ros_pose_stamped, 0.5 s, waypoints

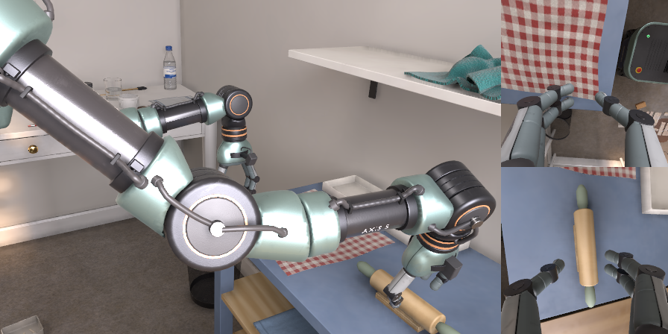R 651 -346 71, 25 31 -92, 97 -2 26, 59, tips 0 -39 145, 12 38 146, -12 38 146. L 563 132 40, 2 -7 -100, -100 -5 -1, 31, tips 0 24 145, 12 -23 147, -12 -23 147. Base. Camera 121 -727 529, 45 80 -39, 88 -47 3
right_pose: {position: {x: 0.6512, y: -0.3456, z: 0.0711}, orientation: {x: -0.684, y: -0.701, z: -0.202, w: 0.017}}
right_gripper: {position: 0.0591}
right_thumb: {thumb_x: 0.0000, thumb_y: -0.0385, thumb_z: 0.1455}
right_index: {index_x: 0.0115, index_y: 0.0377, index_z: 0.1464}
right_middle: {middle_x: -0.0115, middle_y: 0.0377, middle_z: 0.1464}
left_pose: {position: {x: 0.5629, y: 0.1316, z: 0.0403}, orientation: {x: 0.724, y: -0.689, z: 0.030, w: 0.019}}
left_gripper: {position: 0.0306}
left_thumb: {thumb_x: 0.0000, thumb_y: 0.0244, thumb_z: 0.1452}
left_index: {index_x: 0.0115, index_y: -0.0233, index_z: 0.1468}
left_middle: {middle_x: -0.0115, middle_y: -0.0233, middle_z: 0.1468}
base: {forward: 0.0000, left: 0.0000, turn_left: 0.000}

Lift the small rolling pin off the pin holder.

right_pose: {position: {x: 0.6545, y: -0.3516, z: 0.0691}, orientation: {x: -0.698, y: -0.685, z: -0.206, w: 0.016}}
right_gripper: {position: 0.0596}
right_thumb: {thumb_x: 0.0000, thumb_y: -0.0388, thumb_z: 0.1455}
right_index: {index_x: 0.0115, index_y: 0.0381, index_z: 0.1464}
right_middle: {middle_x: -0.0115, middle_y: 0.0381, middle_z: 0.1464}
left_pose: {position: {x: 0.5673, y: 0.1270, z: 0.0392}, orientation: {x: 0.706, y: -0.708, z: 0.029, w: 0.020}}
left_gripper: {position: 0.0312}
left_thumb: {thumb_x: 0.0000, thumb_y: 0.0244, thumb_z: 0.1451}
left_index: {index_x: 0.0115, index_y: -0.0237, index_z: 0.1469}
left_middle: {middle_x: -0.0115, middle_y: -0.0237, middle_z: 0.1469}
base: {forward: 0.0000, left: 0.0001, turn_left: 0.000}
